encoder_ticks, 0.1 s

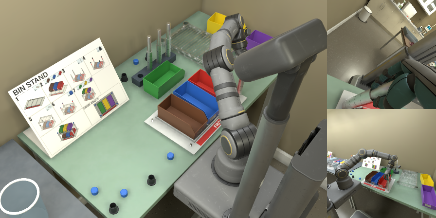R joints 25 53 -49 67 10 99 130, 265 -379 153, 0 0 -100, -94 33 0, 9, tips 3 21 103, 21 40 104, 1 45 106. Torso joints 579. Base. Camera -201 671 1146, 44 -51 -74, -75 -66 1
2333,2648,1490,2813,2158,3177,3523,9,3,21,103,21,40,104,1,45,106,579,0,0,2048

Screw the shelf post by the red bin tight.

2322,2638,1486,2827,2150,3165,3519,10,4,21,103,22,41,104,1,47,106,579,0,0,2048
